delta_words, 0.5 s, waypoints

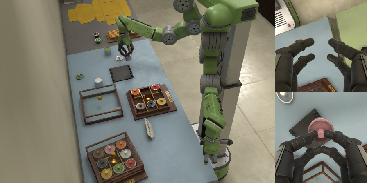R -160 1253 1644, 1 100 1, 93 -1 -38, 9, tips 18 -12 145, 18 12 146, -18 6 143, -18 -4 143. L 255 1251 804, 0 100 0, -10 0 -99, 28, tips 19 22 147, 18 -22 147, -18 -21 147, -18 21 147. Base. Camera 1408, -5 70 71, 100 7 0

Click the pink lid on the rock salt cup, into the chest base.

R right 14 near 190 cw 23 close 9t500530481i500456469m500466475r500534474 L right 0 tipaway 0 close 1i500500500m500500500r500500500 B500500500
